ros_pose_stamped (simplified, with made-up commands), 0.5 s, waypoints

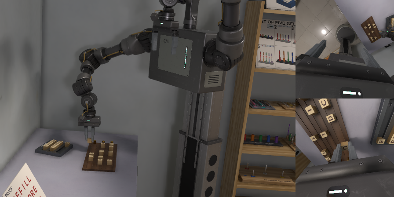R 337 -372 835, -4 4 -100, 73 -68 -6, 21. L 299 104 1378, 0 0 -100, 0 -100 0, 110. Camera 1383 1297 1562, -63 -74 -24, -77 63 8
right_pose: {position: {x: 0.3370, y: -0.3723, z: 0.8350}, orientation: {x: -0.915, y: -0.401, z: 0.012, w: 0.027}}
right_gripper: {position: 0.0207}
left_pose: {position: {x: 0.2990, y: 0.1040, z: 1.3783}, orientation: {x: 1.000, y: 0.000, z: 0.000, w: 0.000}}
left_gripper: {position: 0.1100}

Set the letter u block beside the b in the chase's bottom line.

right_pose: {position: {x: 0.4285, y: -0.4476, z: 0.8316}, orientation: {x: -0.942, y: -0.328, z: 0.022, w: 0.064}}
right_gripper: {position: 0.0000}
left_pose: {position: {x: 0.2988, y: 0.1050, z: 1.3787}, orientation: {x: 1.000, y: 0.001, z: 0.000, w: 0.000}}
